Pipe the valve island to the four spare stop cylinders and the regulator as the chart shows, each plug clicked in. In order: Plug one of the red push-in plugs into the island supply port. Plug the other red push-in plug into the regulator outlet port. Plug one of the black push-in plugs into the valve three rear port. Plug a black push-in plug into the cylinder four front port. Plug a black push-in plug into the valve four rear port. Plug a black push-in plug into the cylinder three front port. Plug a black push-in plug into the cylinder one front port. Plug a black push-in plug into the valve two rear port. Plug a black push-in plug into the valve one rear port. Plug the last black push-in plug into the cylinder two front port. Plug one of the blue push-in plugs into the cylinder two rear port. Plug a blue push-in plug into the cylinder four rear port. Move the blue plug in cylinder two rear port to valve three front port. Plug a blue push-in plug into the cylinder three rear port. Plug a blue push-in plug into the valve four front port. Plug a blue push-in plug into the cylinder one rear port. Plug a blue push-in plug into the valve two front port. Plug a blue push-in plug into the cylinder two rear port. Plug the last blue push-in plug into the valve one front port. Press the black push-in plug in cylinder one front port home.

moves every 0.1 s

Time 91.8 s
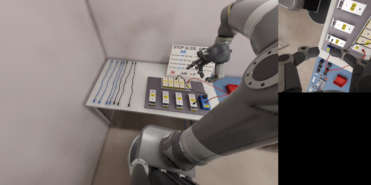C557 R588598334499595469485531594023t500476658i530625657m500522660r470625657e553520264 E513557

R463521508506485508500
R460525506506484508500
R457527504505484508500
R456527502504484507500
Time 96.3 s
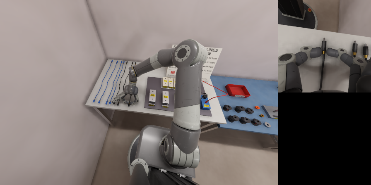C557 R476678332481581444402483510009t500482657i530625657m500514660r470625657e548556325 E513557

Rt500503501m500495500
Rt500503501m500495500
Rt500502499i500499501m500494497r500499501
Rt500508495i500494505m500484490r500496503
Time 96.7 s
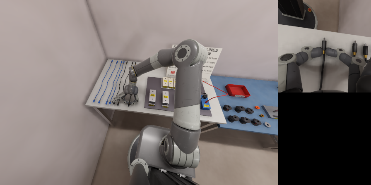C557 R476678332481581444402483510005t500483658i530625657m500512661r470625657e548556325 E513557

Rt500514490i500493506m500475481r500492506
R499501499t500516489i500492506m500473479r500492507
R499497500t500518489i500492506m500471479r500492506
R500493500i500492506r500492506
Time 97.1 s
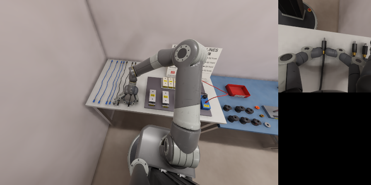C557 R476677332481581444402483510005t500483658i530616664m500511661r470618663e548556325 E513557

R501487500t500515491i500492505m500475483r500490507
R501484500t500513493i500492505m500480487r500494504
R500484500t500510495i500492505m500485491
R499487499i500492505r500502499
